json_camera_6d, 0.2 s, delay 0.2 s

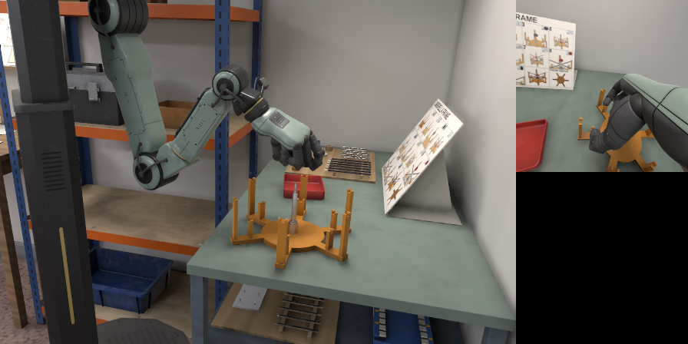R 102 -18 1053, 24 77 60, 81 19 -56, 38, tips 20 16 142, 20 94 139, 8 52 90, -13 48 79. Base. Camera 470, 3 -95 -32
{"arm": {"position": [0.102, -0.018, 1.053], "rotation": [0.541, -0.615, 0.573, 0.807, 0.189, -0.559], "gripper": 0.038, "thumb": [0.020, 0.016, 0.142], "index": [0.020, 0.094, 0.139], "middle": [0.008, 0.052, 0.090], "ring": [-0.013, 0.048, 0.079]}, "base": [0.000, 0.000, 0.000]}

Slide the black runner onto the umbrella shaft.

{"arm": {"position": [0.120, -0.030, 1.173], "rotation": [0.326, -0.578, 0.748, 0.941, 0.122, -0.315], "gripper": 0.031, "thumb": [0.021, 0.023, 0.132], "index": [0.021, 0.091, 0.136], "middle": [0.008, 0.052, 0.089], "ring": [-0.014, 0.048, 0.080]}, "base": [0.000, 0.000, 0.000]}
